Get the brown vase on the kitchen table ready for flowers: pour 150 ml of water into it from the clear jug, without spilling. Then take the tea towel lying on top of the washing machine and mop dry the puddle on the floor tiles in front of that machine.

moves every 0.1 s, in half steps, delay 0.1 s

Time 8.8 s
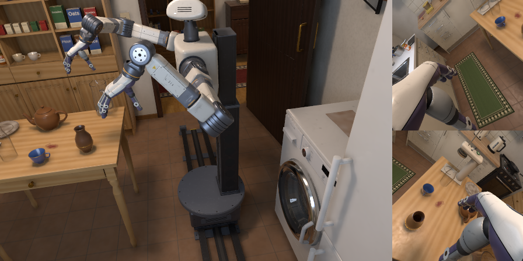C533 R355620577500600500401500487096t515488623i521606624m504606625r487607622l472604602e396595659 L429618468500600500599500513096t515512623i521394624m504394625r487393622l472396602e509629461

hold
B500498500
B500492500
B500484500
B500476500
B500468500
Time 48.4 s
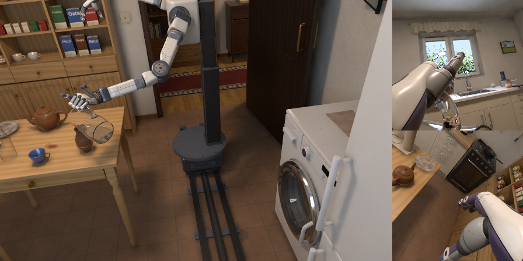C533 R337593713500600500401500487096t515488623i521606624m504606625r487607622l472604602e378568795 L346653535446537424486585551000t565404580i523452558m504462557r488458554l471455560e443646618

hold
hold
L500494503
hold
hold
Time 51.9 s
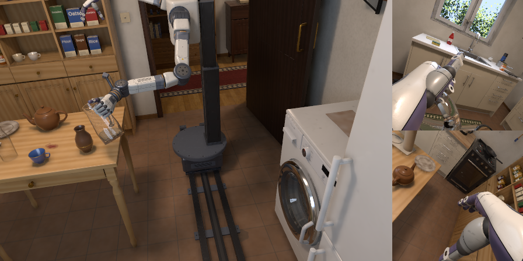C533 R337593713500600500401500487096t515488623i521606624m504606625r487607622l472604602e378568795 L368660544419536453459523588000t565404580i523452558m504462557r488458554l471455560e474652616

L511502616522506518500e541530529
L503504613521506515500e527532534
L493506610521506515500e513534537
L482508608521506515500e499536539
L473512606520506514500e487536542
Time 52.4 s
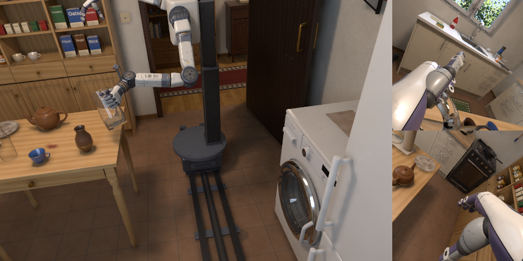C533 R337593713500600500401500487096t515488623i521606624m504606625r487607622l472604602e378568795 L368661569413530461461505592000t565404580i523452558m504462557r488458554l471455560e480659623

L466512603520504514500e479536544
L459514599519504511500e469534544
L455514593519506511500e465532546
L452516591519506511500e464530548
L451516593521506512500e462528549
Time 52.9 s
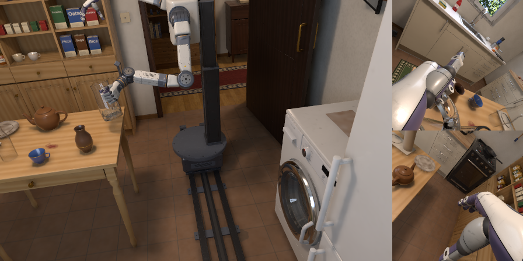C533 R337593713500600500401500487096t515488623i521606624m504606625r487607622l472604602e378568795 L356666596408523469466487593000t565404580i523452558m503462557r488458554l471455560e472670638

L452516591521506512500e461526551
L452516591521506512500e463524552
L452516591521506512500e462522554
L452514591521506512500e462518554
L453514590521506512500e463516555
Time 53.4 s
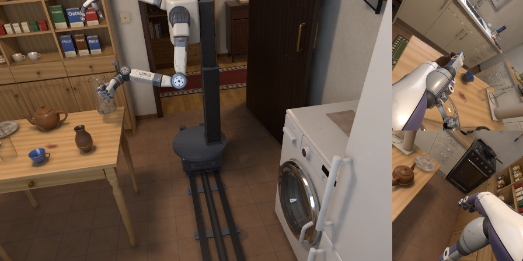C533 R336593713500600500401500487096t515488623i521606624m504606625r487607622l472604602e378568795 L345671617404516476472473592000t565404580i523452557m503463557r488458554l471455560e464675649

L456518586521504512500e466512554
L464524570517504510500e475508546
L477532550514504508500e485506531
L490534525510502503500e496504517
L499532509
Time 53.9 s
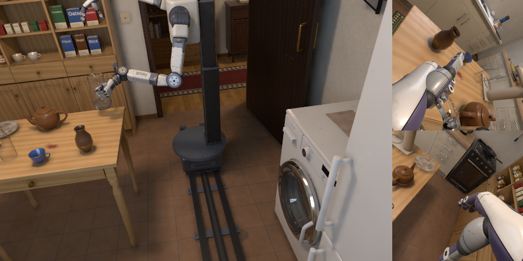C533 R336593713500600500401500487096t515488623i521606624m504606625r487607622l472604602e378568795 L335678634402509481479462590000t565404580i523452557m503463557r487458554l471455560e457678661

L502518501
hold
hold
hold
hold
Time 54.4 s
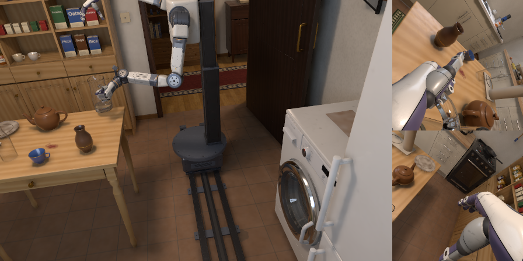C533 R336593713500600500401500487096t515488623i521606624m504606625r487607622l472604602e378568795 L335682634402510481479461590000t565404580i523453557m503463557r487458554l471455560e457678662

hold
L503496500507500500500
hold
L503500502
L503504502507500500500
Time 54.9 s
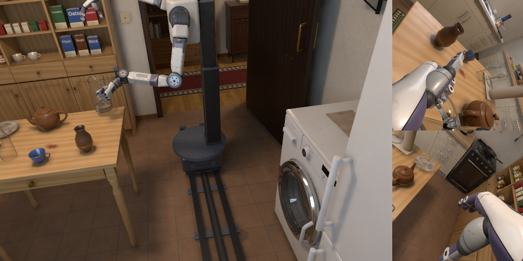C533 R336593713500600500401500487096t515488623i521606624m504606625r487607622l472604602e378568795 L335682634402509481479461590000t565404580i523453557m503463557r487458554l471455560e457678662

L503508502
L502506501
L502506501507502500500
L502508501
L503508500
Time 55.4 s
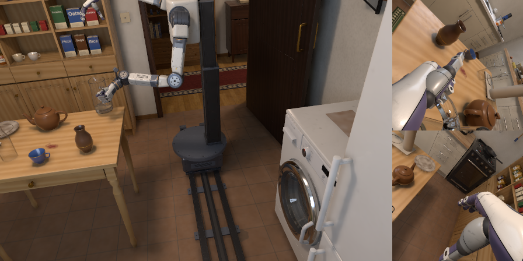C533 R336593713500600500401500487096t515488623i521606624m504606625r487607622l472604602e378568795 L335685634402509482480460590000t565404580i523453557m503463557r487458554l471455560e458678662

L502508501507500500500
L502506501
L503508502
L502506501
L502508501
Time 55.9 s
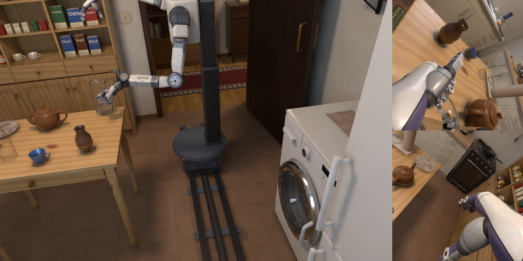C533 R336593713500600500401500487096t515488623i521606624m504606625r487607622l472604602e378568795 L335688634402509482480460589000t565404580i523453557m503463557r487458554l471455560e458679662

L502508501
L502508501
L502506501
L502512501
L500496500
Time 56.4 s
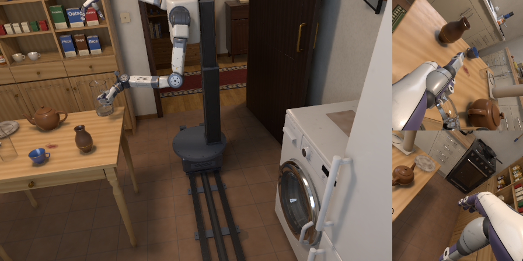C533 R337593713500600500401500487096t515488623i521606624m504606625r487607622l472604602e378568795 L335689634402509482480460589000t565404580i523453557m504463557r487458554l471455560e458679662

hold
hold
L502496501
hold
hold
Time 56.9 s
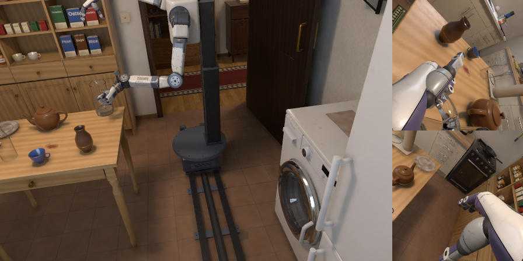C533 R337593713500600500401500487096t515488623i521606624m504606625r487607622l472604602e378568795 L335689634402509482480460589000t565404580i523453557m503463557r488458554l471455560e458679662

L500498503499500502500i500499497m501498496
Li499501505m501497506r500500506l500501504
L502500501i499496527m501490531r501494530l499493520
Li499478543m502464550r500475546l498480529
Li500468540m501456545r499468541
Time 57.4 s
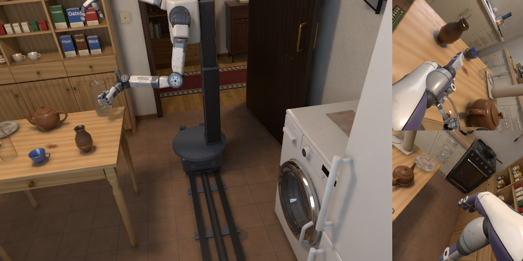C533 R337593713500600500401500487096t515488623i521606624m504606625r487607622l472604602e378568795 L335689634402508483481461590000t565404580i523454573m504460576r489458573l471453573e458679662

Lm501463523l498486510
Li501486506m499482506r499487507l499492503
Li501494501m500494501r500491502
hold
Lm500499500
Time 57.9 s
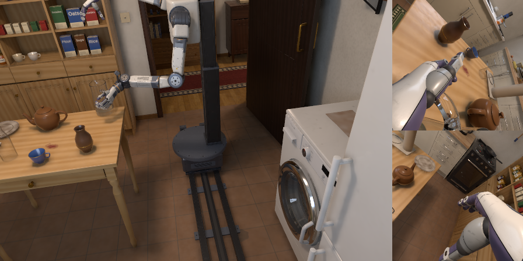C533 R337593713500600500401500487096t515488623i521606624m504606625r487607622l472604602e378568795 L336689634402508483481460590000t564404580i523421605m505416611r487423605l469432591e458679662

Li500499500
hold
hold
hold
hold
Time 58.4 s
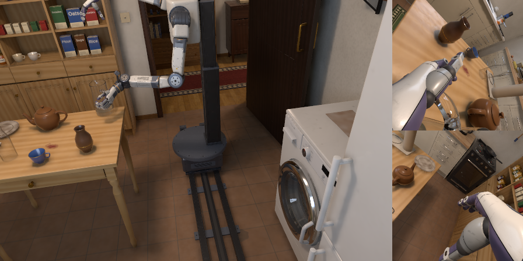C533 R337593713500600500401500487096t515488623i521606624m504606625r487607622l472604602e378568795 L336689634402508483481460590000t564404580i523420605m505416611r487422605l469432591e458679662

hold
L498502499
L497504500t500500499
hold
hold
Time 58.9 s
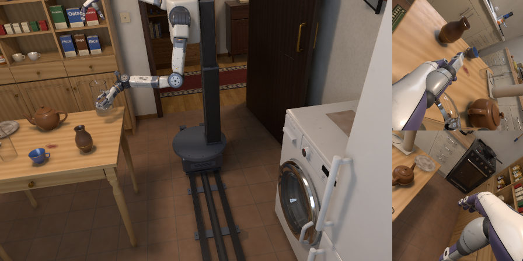C533 R337593713500600500401500487096t515488623i521606624m504606625r487607622l472604602e378568795 L335690634402509483481460590000t564404580i523420605m505416611r487422605l469432591e458679663

L514500500
L533498499
L549498493500500500500
L558500487
L567502482500502500500t500500501
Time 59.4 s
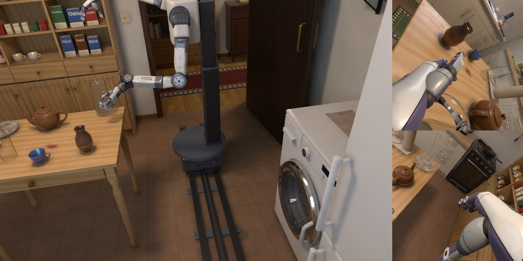C533 R337593713500600500401500487096t515488623i521606624m504606625r487607622l472604602e378568795 L344690634402509483481460590000t564404579i523420605m505416611r487422605l469432591e467679661

L569500476498504499500
L560494474491514496500
L545486478485526494500
L532482483483532493500
L526480484481534492500
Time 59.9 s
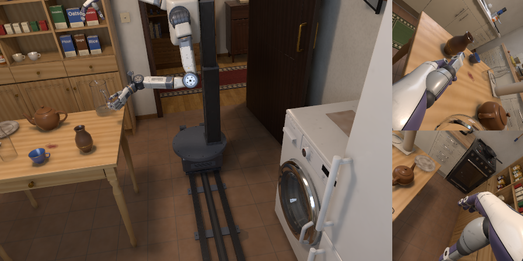C533 R337593713500600500401500487096t515488623i521606624m504606625r487607622l472604602e378568795 L357688629401511494491467594000t565404580i523420605m505416611r487422605l469432591e481677653

L522478486481534492500
L522478486481534492500
L522478486483534490500
L522478486480534490500
L521478488481534492500
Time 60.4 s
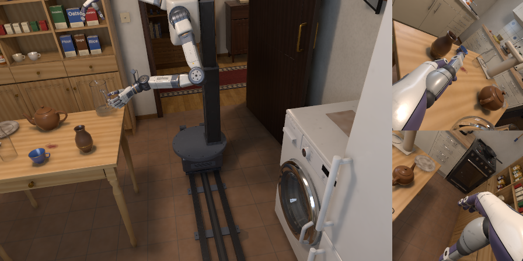C533 R337593713500600500401500487096t515488623i521606624m504606625r487607622l472604602e378568795 L363683626405521523519483597000t564404580i523420605m505416611r487422605l469432591e494660628

L521478488481534492500
L521478488481534492500
L519478487481534492500
L519480487483532490500e503410441
L518480488484530491500e498410447
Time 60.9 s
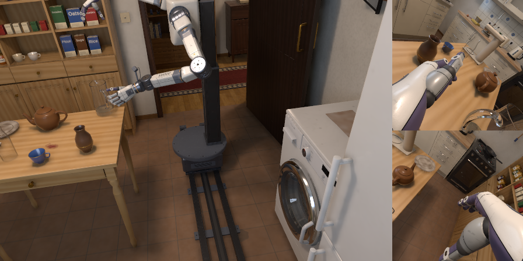C533 R337593713500600500401500487096t515488623i521606624m504606625r487607622l472604602e378568795 L368678625416532543544495590000t564404580i523420605m505416611r487422605l469432591e497644614

L513484492487524493500e497432463
L509490494491516496500
L505494496494508498500
hold
hold
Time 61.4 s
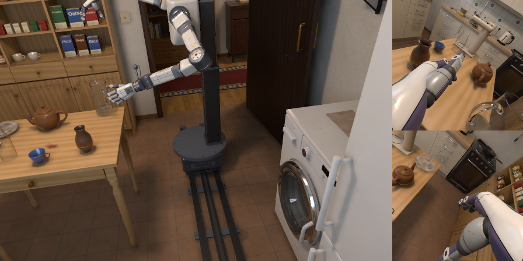C533 R337593713500600500401500487096t515488623i521606624m504606625r487607622l472604602e378568795 L372675623425540552557500582000t564404580i523420605m505416611r487422605l469432591e497629606

hold
L498498503500502500500
L493486513498508503500
L483464530495520507500
L476440551492534511500e477476484
